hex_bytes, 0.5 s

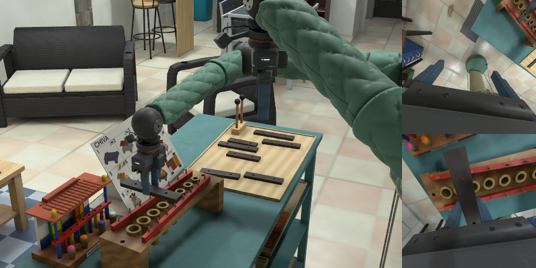R -150 764 1322, 0 100 0, 50 -1 87, 35. L 123 367 978, 0 100 0, 7 0 100, 110. Base. Camera 1003, 0 41 91, 100 0 0

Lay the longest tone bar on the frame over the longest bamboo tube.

8634529FE7F3803835FEE7FF7F6802800800800000800800800
